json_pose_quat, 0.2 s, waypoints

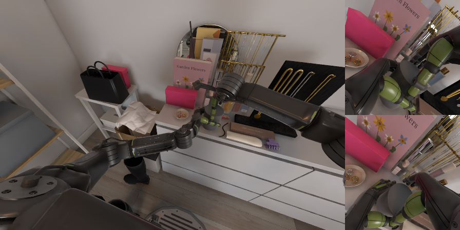R 571 -14 108, 0 0 -100, 100 1 0, 96, tips 15 -12 123, 21 106 124, 4 106 125, -13 107 122, -28 104 102. L 571 -17 64, 56 -78 -27, -81 -58 0, 96, tips 15 12 123, 21 -106 124, 4 -106 125, -13 -107 122, -28 -104 102. Camera 99 26 518, 66 23 -72, 33 -94 0
{"right": {"position": [0.571, -0.014, 0.108], "rotation": [0.000, -0.705, -0.709, 0.000], "gripper": 0.096, "thumb": [0.015, -0.012, 0.123], "index": [0.021, 0.106, 0.124], "middle": [0.004, 0.106, 0.125], "ring": [-0.013, 0.107, 0.122], "little": [-0.028, 0.104, 0.102]}, "left": {"position": [0.571, -0.017, 0.064], "rotation": [0.276, 0.707, -0.364, 0.539], "gripper": 0.096, "thumb": [0.015, 0.012, 0.123], "index": [0.021, -0.106, 0.124], "middle": [0.004, -0.106, 0.125], "ring": [-0.013, -0.107, 0.122], "little": [-0.028, -0.104, 0.102]}}

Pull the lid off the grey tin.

{"right": {"position": [0.571, -0.014, 0.104]}, "left": {"position": [0.573, -0.022, 0.061], "rotation": [0.276, 0.708, -0.363, 0.540]}}
